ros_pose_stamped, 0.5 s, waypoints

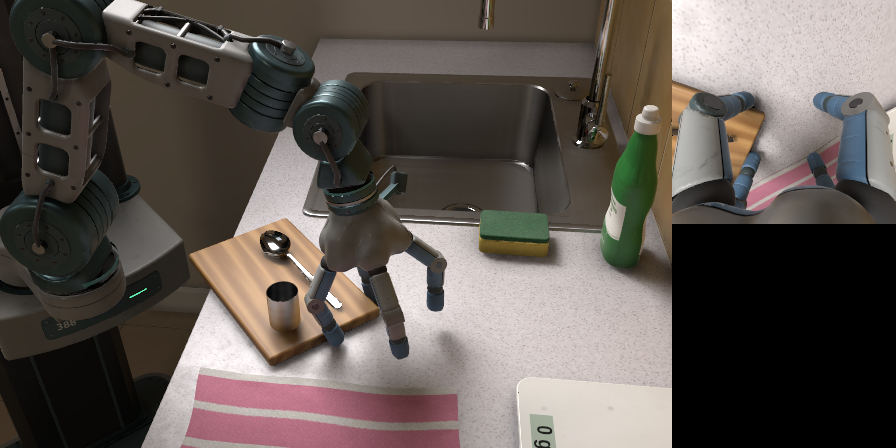R 530 282 930, 22 10 -97, 90 -41 16, 108, tips 0 -64 158, 63 0 158, 0 63 157, -64 0 158. Camera 1053 -148 1549, -67 47 -58, 59 80 -4
pose: {position: {x: 0.5303, y: 0.2819, z: 0.9303}, orientation: {x: 0.830, y: 0.544, z: 0.119, w: 0.021}}
gripper: {position: 0.1081}
thumb: {thumb_x: 0.0000, thumb_y: -0.0638, thumb_z: 0.1579}
index: {index_x: 0.0632, index_y: 0.0000, index_z: 0.1577}
middle: {middle_x: 0.0000, middle_y: 0.0633, middle_z: 0.1572}
ring: {ring_x: -0.0635, ring_y: 0.0000, ring_z: 0.1580}

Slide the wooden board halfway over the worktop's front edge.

pose: {position: {x: 0.5282, y: 0.2551, z: 0.9289}, orientation: {x: 0.856, y: 0.507, z: 0.099, w: 0.022}}
gripper: {position: 0.1073}
thumb: {thumb_x: 0.0000, thumb_y: -0.0631, thumb_z: 0.1580}
index: {index_x: 0.0632, index_y: 0.0000, index_z: 0.1576}
middle: {middle_x: 0.0000, middle_y: 0.0634, middle_z: 0.1569}
ring: {ring_x: -0.0635, ring_y: 0.0000, ring_z: 0.1570}
